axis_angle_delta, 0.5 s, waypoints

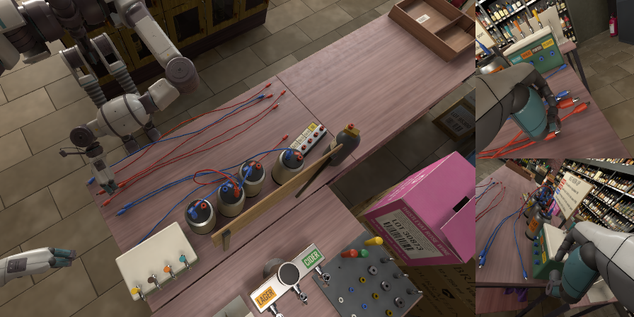R 909 -416 262, 10 22 -97, 40 88 24, 10, tips 24 36 133, 26 80 135, 8 54 93. L 676 -234 64, 21 -13 -97, -98 -6 -21, 0, tips 25 -48 133, 28 -66 135, 9 -55 79. Base. Camera 1241 -34 1184, -30 27 -91, 58 81 4

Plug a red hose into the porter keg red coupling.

right position: 0.0 0.0 0.0; gripper: 1.1; thumb: 0.0 0.0 0.0; index: 0.0 0.1 0.0; middle: 0.0 0.0 0.0
left position: 2.4 3.5 15.9; rotation: 0.40 -0.66 -0.64 32.8; thumb: 0.2 -1.7 -1.0; index: 0.3 1.8 -1.2; middle: 0.0 0.0 0.0
base: 0.0 0.0 0.0
